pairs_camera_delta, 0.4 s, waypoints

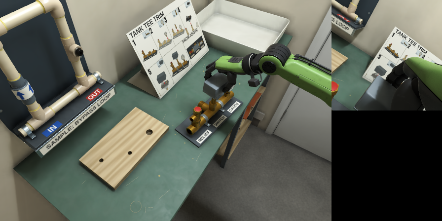R 178 -94 845, -16 52 84, -75 -62 24, 52, tips 15 13 124, 23 81 125, 6 79 125, -10 43 55. Base. Camera 773, -1 -64 -77

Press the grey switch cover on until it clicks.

position x=+0 y=-2 z=-1 rotation rx=-0.8 ry=+0.5 rz=-0.4 grip=-15 thumb thumb_x=+4 thumb_y=+37 thumb_z=-10 index index_x=-1 index_y=-19 index_z=-3 middle middle_x=+0 middle_y=-18 middle_z=-5 ring ring_x=+0 ring_y=+0 ring_z=+0 | base forward=+0 left=+0 turn_left=+0.0
